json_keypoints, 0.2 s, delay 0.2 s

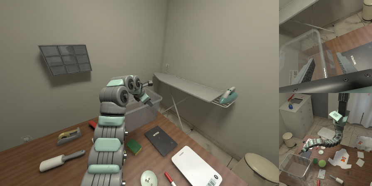R 717 -384 1071, 22 -63 -75, -96 0 -28, 63. Base. Head -32 29. Camera 297 -48 1432, 74 -46 -49, -53 -85 0
{"arm": {"points": [691.0, -308.7, 1160.6, 757.0, -384.2, 1082.7, 677.2, -384.1, 1059.3]}, "base": [0.0, 0.0, 0.000], "head": [-0.561, 0.508]}

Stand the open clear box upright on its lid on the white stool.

{"arm": {"points": [691.0, -308.7, 1160.7, 757.1, -384.2, 1082.8, 677.3, -384.1, 1059.4]}, "base": [27.2, 4.7, 0.000]}
